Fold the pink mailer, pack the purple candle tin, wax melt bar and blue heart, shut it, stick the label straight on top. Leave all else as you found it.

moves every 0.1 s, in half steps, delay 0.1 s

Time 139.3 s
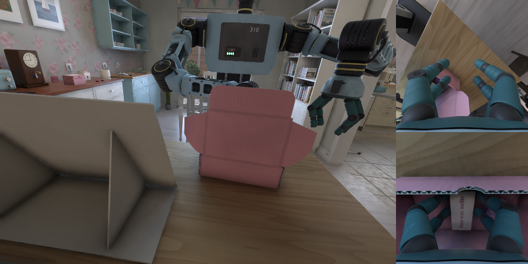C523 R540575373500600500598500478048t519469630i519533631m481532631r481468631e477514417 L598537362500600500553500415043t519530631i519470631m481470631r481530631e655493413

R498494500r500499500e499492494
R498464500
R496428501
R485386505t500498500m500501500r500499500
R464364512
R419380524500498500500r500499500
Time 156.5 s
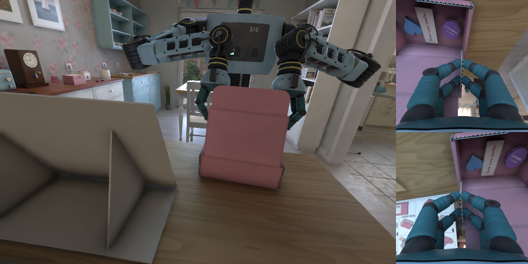C523 R516539373487588454595498470000t519492630i519504629m481507631r481494630e451499421 L565539362492588453599502486000t519506630i519494630m481493631r481505631e642503408

R512562563420492520500 L518564562422508516500
R510566555423488523500 L516566554423512511500
R507562548432486526500 L514564546428514506500
R504556538442488523500 L513558538437512502500
R502538528461492517500e521528503 L508540527457510501500
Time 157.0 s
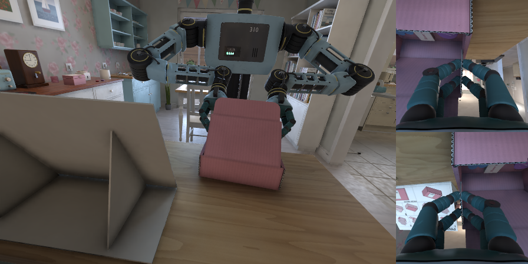C523 R518550381481555418597500477000t519493630i519505630m481506630r481494630e453509426 L568550370482554418598500479000t519506630i519494630m481493631r481505631e653511423

L504524518
hold
hold
hold
hold
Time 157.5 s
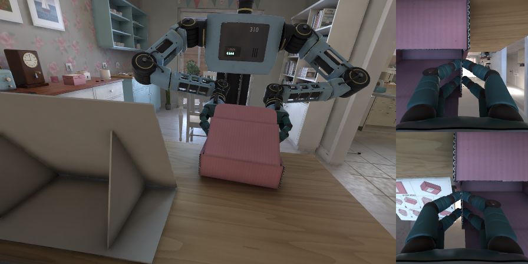C523 R518553383481546413598501479000t519493630i519505630m481506630r481494630e454510426 L568553372479545413597499476000t519506630i519494630m481493631r481505631e654513426

Rt500519489i500472481m500470479r500529480
Rt500507497i500490495m500489495r500511495
Rt500499500i500501500m500501500r500499500
Rt500497500i500503500m500503500r500497500
Rt500495500i500504500m500504500r500495500
Rt500487500i500513500m500513499r500487499 L502502502500500498500
R500500502t500489501i500513500m500512500r500488500
